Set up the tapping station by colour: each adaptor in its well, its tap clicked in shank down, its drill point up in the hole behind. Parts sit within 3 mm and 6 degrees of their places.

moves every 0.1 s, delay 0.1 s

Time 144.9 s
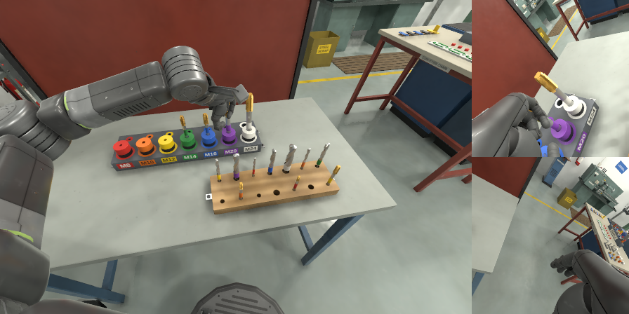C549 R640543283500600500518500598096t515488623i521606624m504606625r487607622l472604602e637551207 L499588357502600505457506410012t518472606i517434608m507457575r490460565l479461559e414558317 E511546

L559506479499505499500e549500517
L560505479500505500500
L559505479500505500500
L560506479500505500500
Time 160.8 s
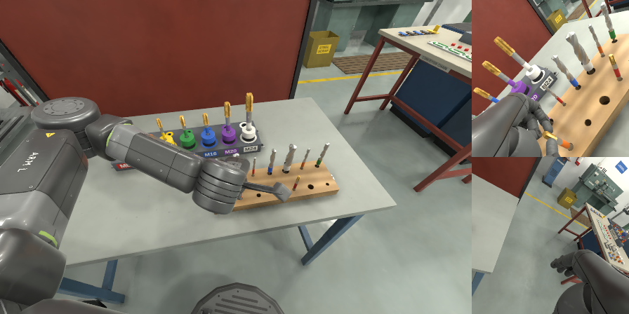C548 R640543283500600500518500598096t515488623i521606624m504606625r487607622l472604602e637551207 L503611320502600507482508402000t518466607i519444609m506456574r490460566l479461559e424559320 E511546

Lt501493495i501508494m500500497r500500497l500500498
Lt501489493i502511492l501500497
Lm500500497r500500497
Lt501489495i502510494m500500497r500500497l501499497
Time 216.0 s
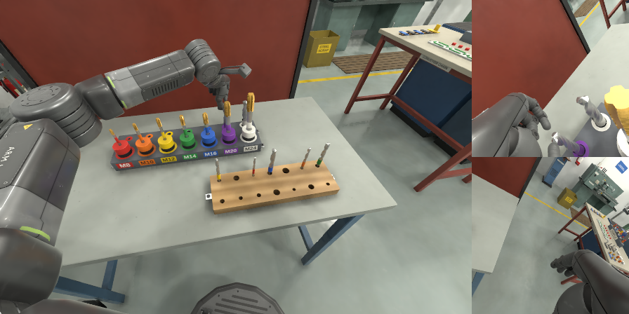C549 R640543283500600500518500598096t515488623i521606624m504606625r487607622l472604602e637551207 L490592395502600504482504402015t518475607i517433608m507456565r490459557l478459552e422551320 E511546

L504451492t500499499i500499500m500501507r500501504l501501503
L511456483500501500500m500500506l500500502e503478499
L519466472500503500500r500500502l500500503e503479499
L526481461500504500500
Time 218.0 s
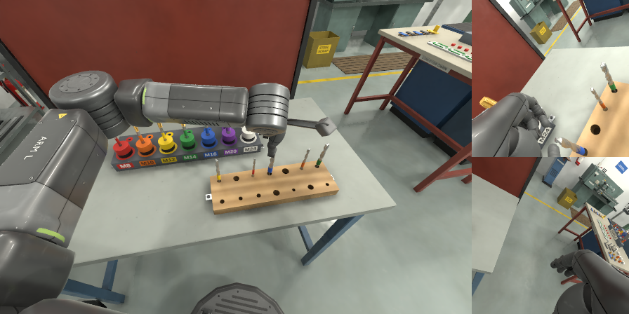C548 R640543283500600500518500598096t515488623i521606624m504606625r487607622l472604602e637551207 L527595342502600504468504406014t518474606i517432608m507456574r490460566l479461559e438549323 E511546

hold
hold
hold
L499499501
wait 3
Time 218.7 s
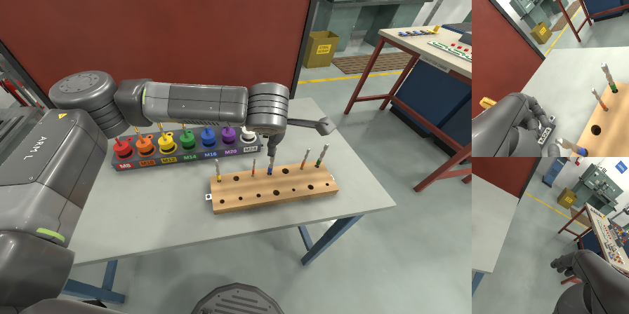C548 R640543283500600500518500598096t515488623i521606624m504606625r487607622l472604602e637551207 L527595343502600504468504406014t518474606i517432608m507456574r490460566l479461559e438549323 E511546

L498503500
L498507499501501500500
L498514499
L499518499t500497500i500503500
L499517500t500495500i501505500
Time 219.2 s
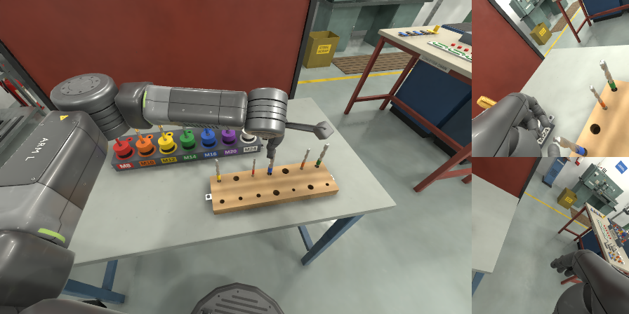C548 R640543283500600500518500598096t515488623i521606624m504606625r487607622l472604602e637551207 L526598343502600505467505406014t518474606i517432608m507456574r490460566l479461559e437551323 E511546

L499512500i501505500
L499506500i501505500
Li500505500
Lt500499500i500505500
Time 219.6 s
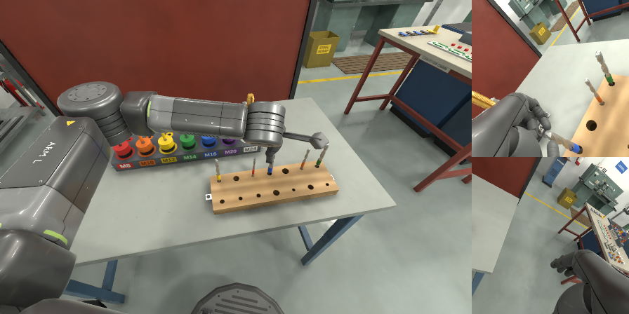C548 R640543283500600500518500598096t515488623i521606624m504606625r487607622l472604602e637551207 L526603343502600505467505406006t518469607i518439608m507456574r490460566l479461559e437554323 E511546

Lt500498500i501505500
Li501505500
Lt500497498i500504498m500500499r500500499
Lt501492495i501507495m500500497r500500497l500500497
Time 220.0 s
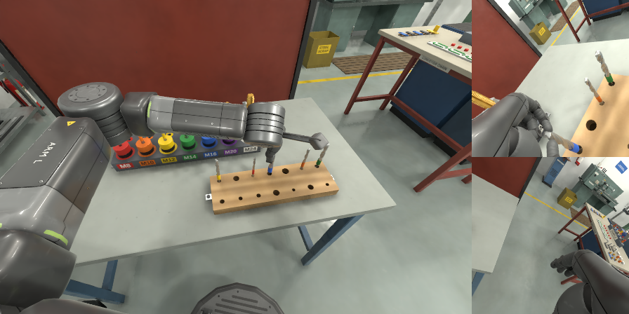C548 R640543283500600500518500598096t515488623i521606624m504606625r487607622l472604602e637551207 L526603343502600505467505406003t517468607i519443609m507456574r490460566l479461559e437553323 E511546

Lt501488493i502510492
Lt501489494i502510493m500500497r500500497l501500497
L499496499t501488494i502513493m500500497r500500497l501499498
L499490499m500500497l501499498
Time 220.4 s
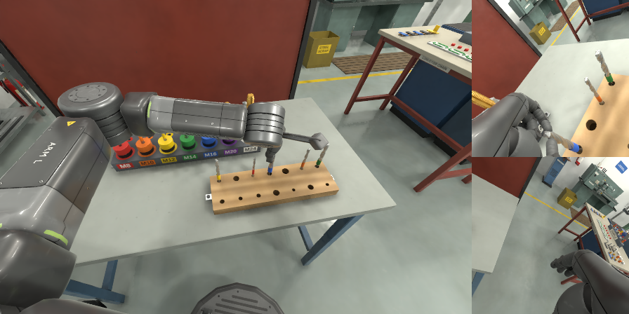C548 R640543283500600500518500598096t515488623i521606624m504606625r487607622l472604602e637551207 L526603343502600505467505406002t518466606i518442608m507456571r490460562l479460556e437553323 E511546

L499479500i501513493m500500497r500500497l500500498
L499465500m500500497l500500498e502479500
L499454500t504488493m500500497r500499497l500500498e503472499
L499446500e503468498
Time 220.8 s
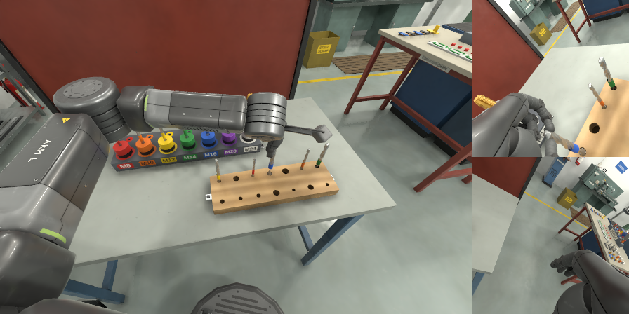C549 R640543283500600500518500598096t515488623i521606624m504606625r487607622l472604602e637551207 L526594343502600505467505406002t517466607i519443609m507456567r490460559l479460554e437547323 E511546

L494447500m500500497r500499498l500499498
L485454502500499500500
L471467505
L456481510500497500500t501488493m500499499r500499499l500499499
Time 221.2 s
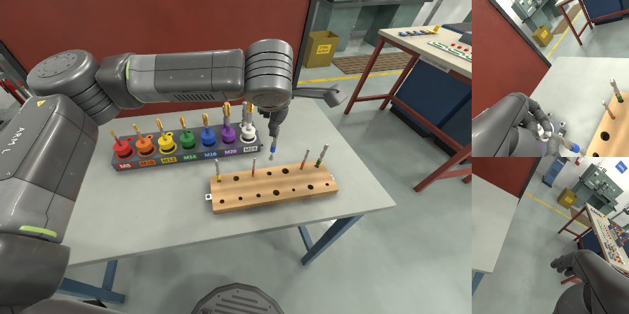C548 R640543283500600500518500598096t515488623i521606624m504606625r487607622l472604602e636551207 L523576343502600505467505406002t519466607i518443609m507456564r490459557l478459551e433538322 E511546

L447495517500497500500
L446501525500497500500e455507488
L450504535500497500500e460506487
L456505543499496500500
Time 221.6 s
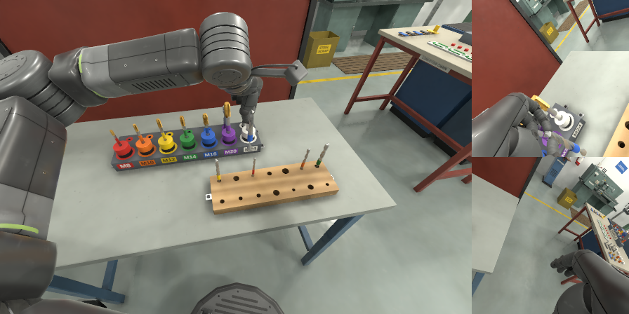C549 R640543283500600500518500598096t515488623i521606624m504606625r487607622l472604602e637551207 L505573350502600505471506405002t519466607i518443609m507455563r490458556l478458551e417540317 E511546

L460505548500496500500
L462506550500496500500
L463505549500496500500
L463504550500496500500
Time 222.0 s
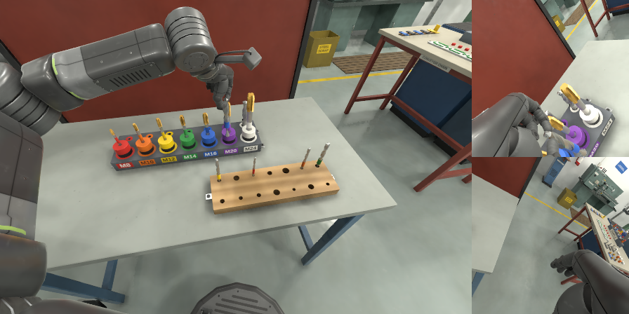C549 R640543283500600500518500598096t515488623i521606624m504606625r487607622l472604602e637551207 L490575368501600505476505403002t519466607i518443609m507455563r490458556l478458551e409543314 E511546

L463507548501496500500
L465510546501497500500e496505498
L471519537501497500500
L480528526
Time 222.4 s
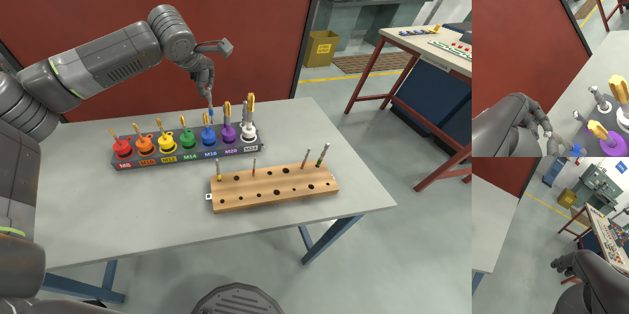C549 R640543283500600500518500598096t515488623i521606624m504606625r487607622l472604602e637551206 L477579387501600505480505402002t519466607i518443609m507455563r490458556l478458551e408546314 E511546

L489532513
L495525505
L498514501
hold
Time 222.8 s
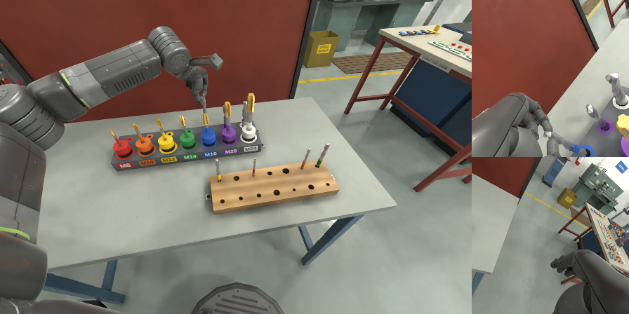C549 R640543283500600500518500598096t515488623i521606624m504606625r487607622l472604602e637551206 L473590392501600505481505402002t519466607i518443609m507455563r490458556l478458551e408551314 E511546

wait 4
L499499499
hold
hold
L499501500
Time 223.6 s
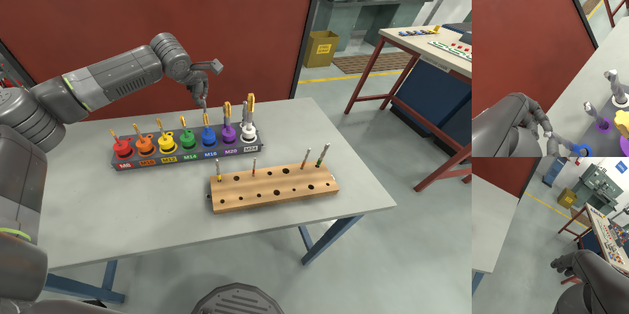C549 R640543283500600500518500598096t515488623i521606624m504606625r487607622l472604602e637551207 L473591392501600505481505402002t519466607i518443609m507455563r490458556l478458551e408551314 E511546

L499504501
L499506501
L499507501
L499507500
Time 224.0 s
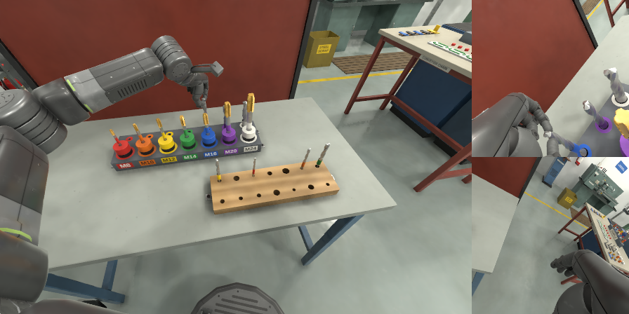C549 R640543283500600500518500598096t515488623i521606624m504606625r487607622l472604602e637551206 L473593392501600505481505402002t519466607i518443609m507455563r490458556l478458551e408552314 E511546

L499509499
L499513499
L498517499
L498517499501500499500t500488494i503513491r499499500
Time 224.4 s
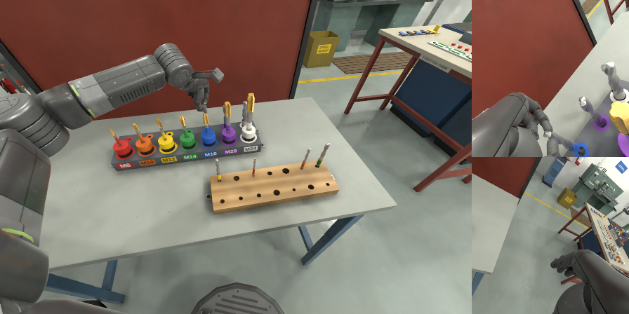C549 R640543283500600500518500598096t515488623i521606624m504606625r487607622l472604602e637551207 L473598392501600505481505402002t519466607i518443609m507455563r490458556l478458551e408555314 E511546

L498512498
L499507499
hold
hold
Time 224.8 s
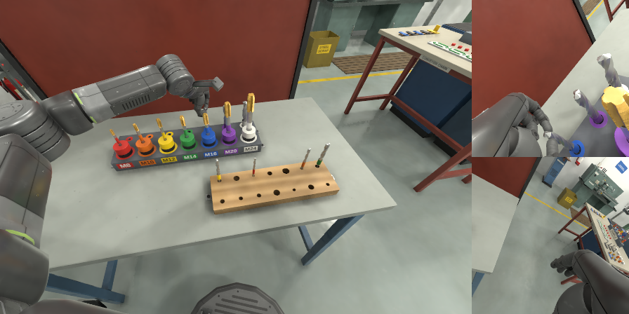C549 R640543283500600500518500598096t515488623i521606624m504606625r487607622l472604602e637551207 L473601392502600506481507402002t518466607i518443608m507455563r490457556l478458551e407557314 E511546

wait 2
Lt500494497i501507496
L499500499t500500501i500501500
Lt500501500i500499500
L498499500t500502500i500498500
L498494500t500503500i500498500e500493501
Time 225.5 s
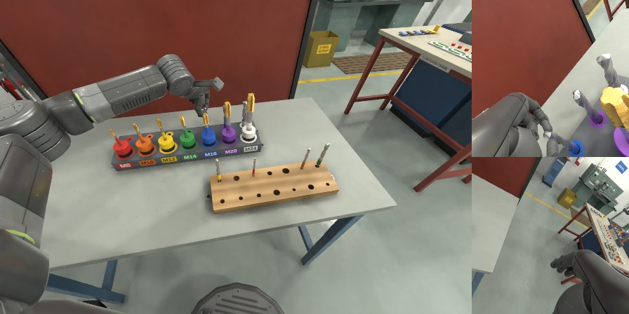C549 R640543283500600500518500598096t515488623i521606624m504606625r487607622l472604602e637551207 L473601392501600506481506402004t518468607i518441609m507455563r490457556l478458551e407557313 E511546

L498485500t500503500i500498500
L499470500t500506500i499493499m500501504r500501502l500502503
L499458500t500503499m500502507r500502506l500501503
L500448499m500502507r500501505l501502506
